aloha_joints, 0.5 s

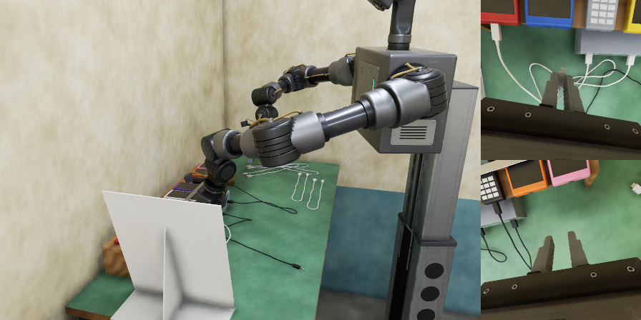R joints 71 58 -89 114 -72 -32 157, 483 -384 172, 30 -8 -95, -26 -97 0, 24. L joints 75 18 -95 73 -60 -19 116, 630 119 136, 27 -14 -95, -42 -91 1, 11. Torso joints 921. Base. Camera 485 1240 732, 3 -94 -33, -100 -3 0
[1.307, 0.310, -1.660, 1.277, -1.047, -0.325, 2.017, 0.10, 1.237, 1.011, -1.556, 1.992, -1.265, -0.557, 2.734, 0.22, 0.921, 0.000, 0.000, 0.000]

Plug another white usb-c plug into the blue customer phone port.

[1.279, 0.169, -1.661, 0.919, -1.001, -0.280, 1.992, 0.00, 1.238, 1.010, -1.556, 1.995, -1.268, -0.558, 2.738, 0.22, 0.921, 0.000, 0.000, 0.000]
